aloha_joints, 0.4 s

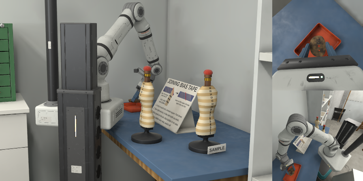R joints 26 43 109 42 49 35, 524 -106 63, 5 53 -84, 100 -9 0, 55. Torso joints 486. Base. Camera -1707 -550 495, 97 19 -17, 19 -98 1
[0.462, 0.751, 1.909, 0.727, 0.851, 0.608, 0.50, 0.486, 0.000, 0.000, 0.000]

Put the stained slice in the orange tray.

[0.462, 0.823, 1.914, 0.790, 0.792, 0.530, 0.41, 0.486, 0.000, 0.000, 0.000]
